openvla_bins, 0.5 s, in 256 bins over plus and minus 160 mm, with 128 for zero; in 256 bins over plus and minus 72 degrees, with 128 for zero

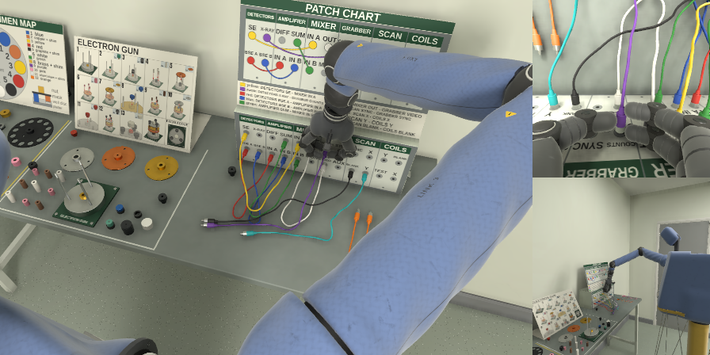R 164 -65 1200, -2 50 87, -95 -29 14, 9, tips 0 -17 159, 15 13 160, -15 16 161. Base. Camera 1843, 0 -66 -75

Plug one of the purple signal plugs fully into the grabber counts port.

119 132 126 128 126 128 25 128 128 127 128 130 128 128 128 127 128 128 128
